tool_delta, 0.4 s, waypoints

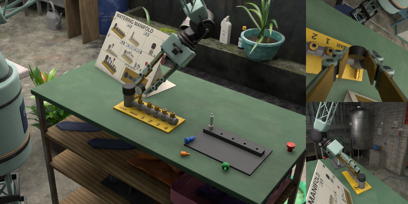R -31 851 1543, -68 71 -17, -68 -52 52, 40. Base. Camera 976, 0 52 86, 100 -1 0

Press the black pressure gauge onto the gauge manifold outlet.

R494494509499500501490 B500500500
